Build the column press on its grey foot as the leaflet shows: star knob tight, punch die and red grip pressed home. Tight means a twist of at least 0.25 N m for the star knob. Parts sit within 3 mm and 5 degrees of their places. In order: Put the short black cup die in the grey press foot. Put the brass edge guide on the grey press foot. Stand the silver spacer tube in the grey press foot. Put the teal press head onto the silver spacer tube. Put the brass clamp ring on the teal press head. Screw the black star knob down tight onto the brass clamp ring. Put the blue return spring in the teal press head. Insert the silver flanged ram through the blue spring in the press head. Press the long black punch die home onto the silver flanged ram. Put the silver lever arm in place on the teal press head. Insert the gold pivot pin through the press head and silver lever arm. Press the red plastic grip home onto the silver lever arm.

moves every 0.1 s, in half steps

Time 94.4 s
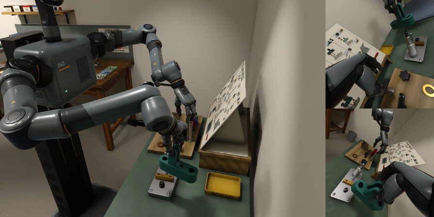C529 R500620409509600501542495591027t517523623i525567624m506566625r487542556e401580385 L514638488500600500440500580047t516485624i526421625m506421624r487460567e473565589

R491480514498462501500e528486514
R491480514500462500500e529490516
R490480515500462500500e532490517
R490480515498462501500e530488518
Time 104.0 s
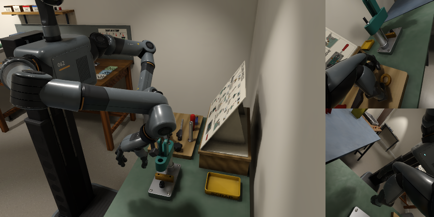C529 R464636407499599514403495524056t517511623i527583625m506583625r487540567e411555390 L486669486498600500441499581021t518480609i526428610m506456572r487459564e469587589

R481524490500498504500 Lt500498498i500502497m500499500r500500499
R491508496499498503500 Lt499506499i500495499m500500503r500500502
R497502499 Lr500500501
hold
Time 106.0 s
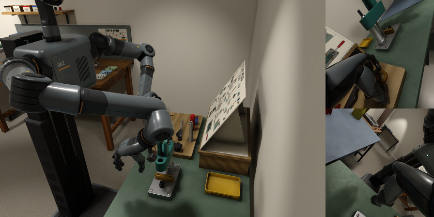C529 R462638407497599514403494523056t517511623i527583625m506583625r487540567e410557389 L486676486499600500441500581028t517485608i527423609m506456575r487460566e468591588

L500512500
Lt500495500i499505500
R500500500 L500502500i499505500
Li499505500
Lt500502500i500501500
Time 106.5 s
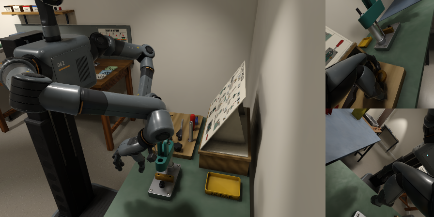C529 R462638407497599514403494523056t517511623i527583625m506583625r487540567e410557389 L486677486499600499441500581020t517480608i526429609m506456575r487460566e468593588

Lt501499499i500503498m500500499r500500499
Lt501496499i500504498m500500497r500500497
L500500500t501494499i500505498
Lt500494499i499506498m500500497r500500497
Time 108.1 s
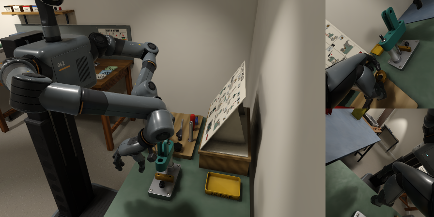C529 R463639407497599514403494523056t517511623i527583625m506583625r487540567e410557389 L491652473501600495423504564019t517479608i526430609m506455564r486458557e473588581

L519410435496470505500
L515416431497472504500
L513426427502476504500
L508446425504480503500
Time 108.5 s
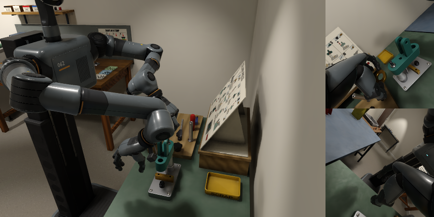C529 R463638407497599514403494523056t517511623i527583625m506583625r487540567e410557389 L495635457499600495412502548019t517479608i526430609m506455564r486458556e480586565

L505470429505484502500e516494407
L503490442506488499500e508496423
L501504456505492497500e503498442
L501510477502496499500
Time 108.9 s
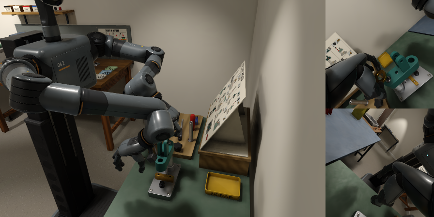C529 R463639407497599514403494523056t517511623i527583625m506583625r487540567e410557389 L496634446499600499409500540019t517479608i526430609m506455564r486457556e482585548

L500510491
L500506500500500500500
L500504500
hold
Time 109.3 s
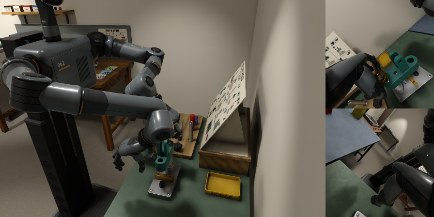C529 R463639407497599514403494523056t517511623i527583625m506583625r487540567e410557389 L496635446499600499408500540019t517479608i526430609m506455564r486457556e482586546

hold
hold
hold
L498502501
L498508501
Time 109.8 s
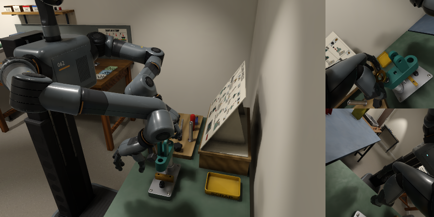C529 R463639407497599514403494523056t517511623i527583625m506583625r487540567e410557389 L496635445499600499408500540019t517479608i526430609m506455564r486458556e482586546

L498518501499500503500
L500524500
L500526500499500503500
L500524500
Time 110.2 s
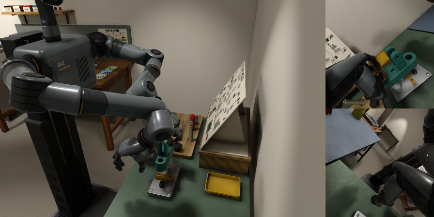C529 R463639407497599514403494523056t517511623i527583625m506583625r487540567e410557389 L495641445497600499409498540019t517479608i526430609m506455564r486457556e481588547

L500516500
L500508500
hold
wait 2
L498502501t501497499i500503499
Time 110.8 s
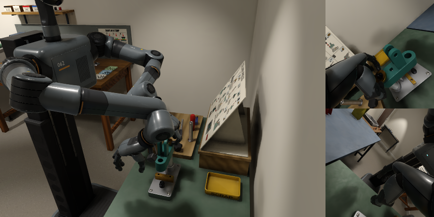C529 R463639407497599514403494523056t517511623i527583625m506583625r487540567e410557389 L495642445497600498409498540019t517479608i526430609m506455564r486457556e481589547

L500504500t500501500i500501500
L500502500i500499500
Lt500502500i500499500
Lt500502500i500498500
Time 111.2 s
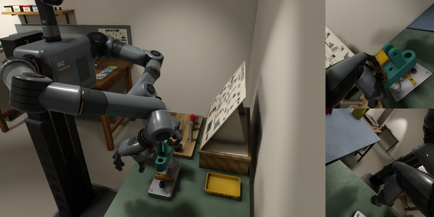C529 R463639407497599514403494523056t517511623i527583625m506583625r487540567e410557389 L495643445497600498409498540021t517480608i526429610m506455564r486458556e481590547

Lt500503500i500497500
Lt500506501i500493500m500501504r500501504
Lt501504500i501494499m500501507r500502506
Lm500501507r500502507
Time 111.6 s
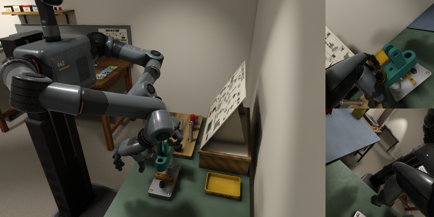C529 R463639407497599514403494523056t517511623i527583625m506583625r487540567e410557389 L495643445497600498409498540029t517485609i527423610m506456567r487459560e481590547

Lm500500506r500501505
Lm500500504r500500504
Li500501500m500500503
Lr500500502
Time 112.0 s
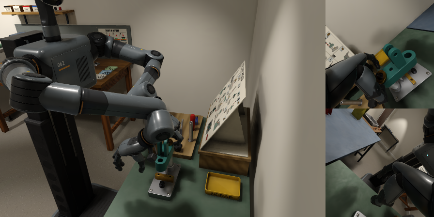C529 R463639407497599514403494523056t517511623i527583625m506583625r487540567e410557389 L495643445497600498409498540030t517485608i527421609m506457574r487460566e481590547

L498490501
L498480501
L500466500
L500458500
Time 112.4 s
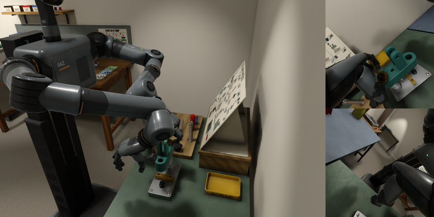C529 R463639407497599514403494523056t517511623i527583625m506583625r487540567e410557389 L495639445497600498408498540029t517485608i527422609m506457574r487460567e481588547

L500462500e507478501
L500474500
L498488501
hold
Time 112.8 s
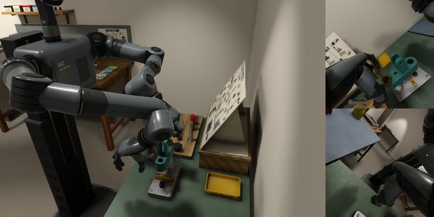C529 R463639407497599514403494523056t517511623i527583625m506583625r487540567e410557389 L495633445497600498409498540029t517485608i527422609m506457574r487460567e482585547

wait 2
Lt500500501i500499502m500500501
Lt500504507i500493510m500499512
Lt499513514i501482515m500490532
Lt499523513i502478512m500462546
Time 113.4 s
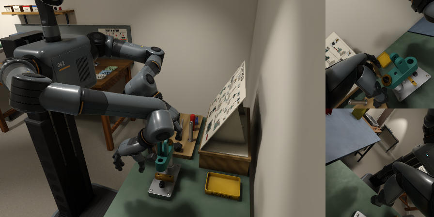C529 R463639407497599514403494523056t517511623i527583625m506583625r487540567e410557389 L495633446497600498409498540047t517494619i528408622m506453598r487460567e482585547

Lt500522506i501484505m500440536
L500498500m500447517
Lt501506499i500496499m500473502
Lm500490499
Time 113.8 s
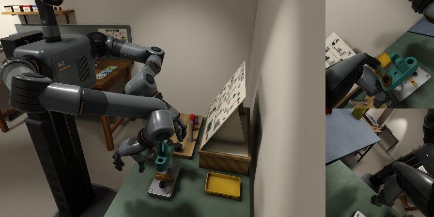C529 R463639407497599514403494523056t517511623i527583625m506583625r487540567e410557389 L495633445497600498409498540096t517512622i529396624m506396625r487460567e482585547

hold
R498500496 L501500502t500492502i500504501m500503500
R494500485 L505498513500504496500t500489502i499510501m500510500
R487498471 L511500528500508491500t500487501i499511501m500512500
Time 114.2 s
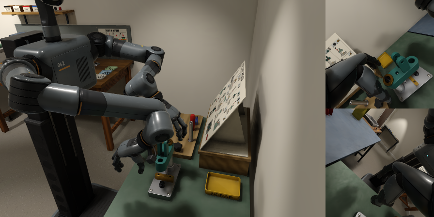C529 R462639405497599514403494523056t517511623i527583625m506583625r487540567e409557389 L496633447499600498409500541091t517506624i528400625m506398625r487460567e482585548

R480498454 L519508549499512489500t500488500i499511500m500512500
R475498445e476494486 L526520565499518489500t499490500i499511500m500512500
R479498452e478492489 L530542572499526494500t499498500i499506500m500507500
R486498469e487494493 L531562574500532500500t500494500i500502500m500503500r500500499
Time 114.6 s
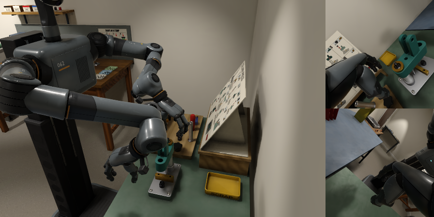C529 R457638394497599514403494523056t517511623i527583625m506583625r487540567e405556386 L502639461505600497418506556065t517495624i527413625m506413625r487460567e481585564

R493500483 L525578571501532506500t500496500i500501500m500502500r500500501
L518582563502530508500i500504500m500504500r500500501e479496562
L510580549503526505500t500501500i500499500m500501500r500500501
L506568533504520503500t500497500i500501500m500502500r500500499
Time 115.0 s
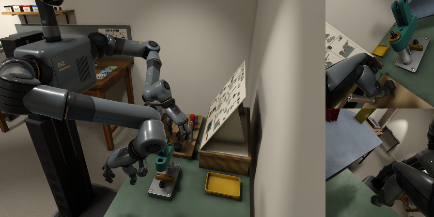C529 R457638393497599514403494523056t517511623i527583625m506583625r487540567e404556385 L505656473500600498431501573060t517491624i527414625m506415625r487460567e476585578

L503548519504510503500t500499500i500502500r500500499
L502526508501504502500t500498500i500502500m500502500
L501512502t500494500i500504500m500504500r500500498
L500504500t500499500i500500499m500501500r500500501
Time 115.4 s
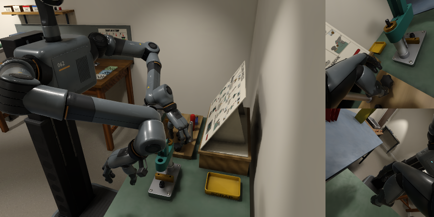C529 R457638393497599514403494523056t517511623i527583625m506583625r487540567e404556385 L505661475499600499434500575053t517487624i527417625m506418625r487460566e475587578

Lt500501500i500501500r500500501
Li500499500
Lm500499500
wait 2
L500504500
L500510500
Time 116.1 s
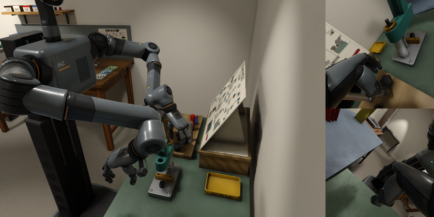C529 R457638393497599514403494523056t517511623i527583625m506583625r487540567e404556385 L505662475499600499434500575055t517489624i527417625m506417625r487460567e475587578

L500518500502500499500
L500524500
L500526500
L498524501t500497500i500503500m500504500
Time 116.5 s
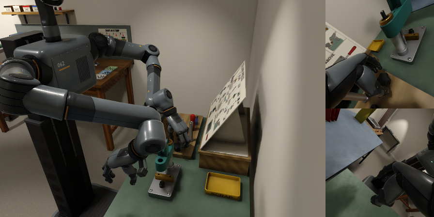C529 R457638393497599514403494523056t517511623i527583625m506583625r487540567e404556385 L505667475500600500434500575055t517489624i527417625m506417625r487460567e475590577

L498520501t500495500i500505500m500505500
L499512498m500505500
Lt500496500i500505500m500505500
Lt500496500i500505500m500505500
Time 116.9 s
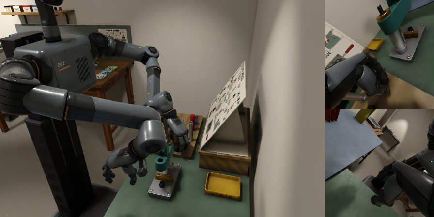C529 R457638393497599514403494523056t517511623i527583625m506583625r487540567e404556385 L505669475500600500434500575044t517484624i526423625m506424625r487460567e474592577

L501500502500498500500t500496500i500505500m500505500
Lt500496500i499505500m500506500
Lt500500499i499505500m500501500
Lt500494499i500503500m500503499r500500499
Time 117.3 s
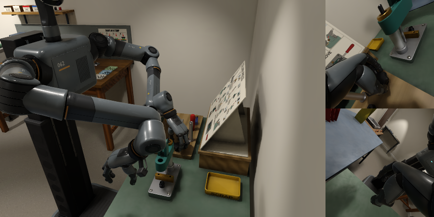C529 R457638393497599514403494523056t517511623i527583625m506583625r487540567e404556385 L505669475500600500433500574039t517483624i526428625m506427625r487460567e474592577

Lt501481496i499507498m500508497r500500497
Lt503469492i499512496m500513495
L500498500t503468491i499514496m500515495r500500497
L500492500i499516496m500516495r500500497
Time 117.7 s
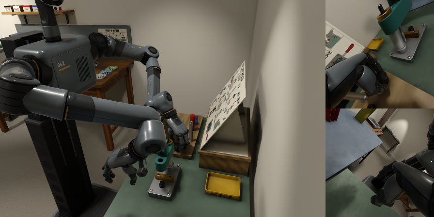C529 R457638393497599514403494523056t517511623i527583625m506583625r487540567e404556385 L505669475500600500433500574036t517480623i526428624m506428624r487460563e474592577

L499482498t503469491r500500497
L499462498500494500500r500500497
L499442494499486503500r500500497e511470499
L501426488500478504500
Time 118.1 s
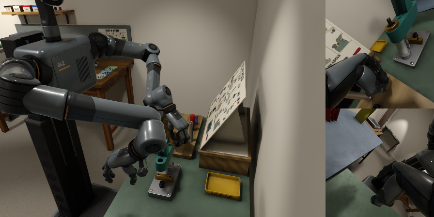C529 R457638393497599514403494523056t517511623i527583625m506583625r487540567e404556385 L505660474499600500428499569035t516480623i526428624m506428625r487460560e475588577

L501416481501472506500r500499497
L498414471502468508500
L495418462503464510500
L491422457500462509500r500499499e522480445
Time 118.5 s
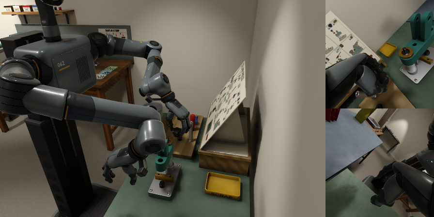C529 R457638393497599514403494523056t517511623i527583625m506583625r487540567e404556385 L505642468493600500413494549035t516480623i526428624m506428625r487459557e479583571

L487424455498462505500e521480438
L483428452501462502500
R498500501 L479434452502462499500
L476440452503462496500
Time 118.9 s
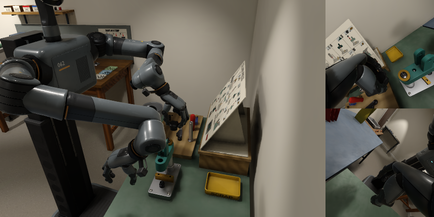C529 R456638393497599514403494523056t517511623i527583625m506583625r487540567e404556385 L502627457492600497403493522035t516480623i526428624m506428625r487458557e483580557

L473454451502464495500
L475474450503464494500
L474492452505466493500
L479510461505474493500e492498430
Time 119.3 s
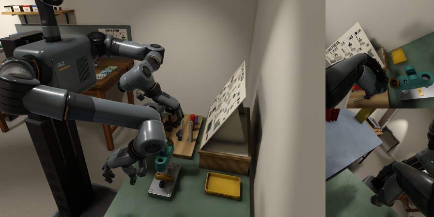C529 R456638393497599514403494523056t517511623i527583625m506583625r487540567e404556385 L497623447498600498400498496035t516480623i526428624m506428625r487458557e483580539

L486520474503482494500
L492520486501490497500
L495516496t505468490r500499500
L498510501
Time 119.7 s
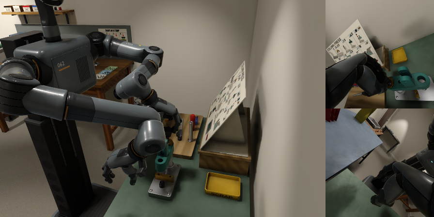C529 R456638393497599514403494523056t517511623i527583625m506583625r487540567e404556385 L495627444500600500401499489035t517480623i526428624m506428625r486457557e481580532

L500504500500500500500
L500500500
hold
hold
hold
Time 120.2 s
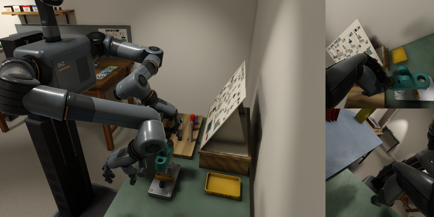C529 R456638393497599514403494523056t517511623i527583625m506583625r487540567e404556385 L495627444500600500401500489035t517480623i526428624m506428625r486457557e481581532

L500502500497500499500
L500506500
L501510502496502497500
L501514502495502498500
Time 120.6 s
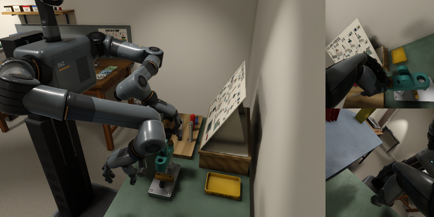C529 R456638393497599514403494523056t517511623i527583625m506583625r487540567e404556385 L495628444500600498401500490035t517480623i526428624m506428625r486457557e481582533

L501514502
L501514502
L500510500t503469490
L499508498
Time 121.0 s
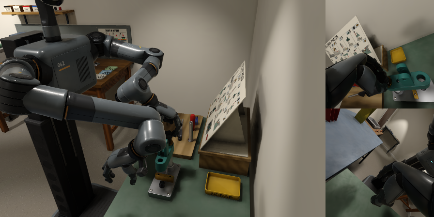C529 R456638393497599514403494523056t517511623i527583625m506583625r487540567e404556385 L496631444500600496400500490035t517480623i526428624m506428625r486457557e481583534

hold
hold
hold
hold
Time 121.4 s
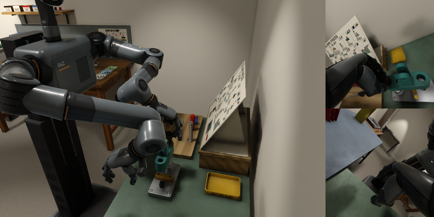C529 R456638393497599514403494523056t517511623i527583625m506583625r487540567e404556385 L496632444500600496400500490035t517480623i526428624m506428625r486457557e481583533

hold
L497498499
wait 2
L499498498500504500500
L499500498499526498500
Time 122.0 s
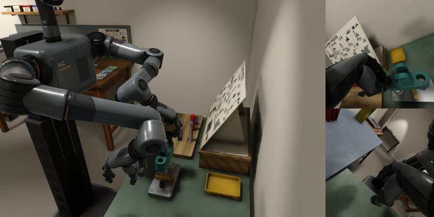C529 R457638393497599514403494523056t517511623i527583625m506583625r487540567e404556385 L496632444501600496400500491035t517480623i526428624m506428625r486457557e481583534

L499502498499548498500
L500504500499560498500
L502504499499562498500
L502504499499562498500
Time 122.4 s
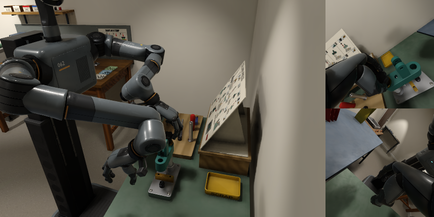C529 R456638393497599514403494523056t517511623i527583625m506583625r487540567e404556385 L495632444500600496405502532035t517480623i526428624m506428625r486457557e483581544

L502504499501558497500
L502504499499536498500
hold
hold
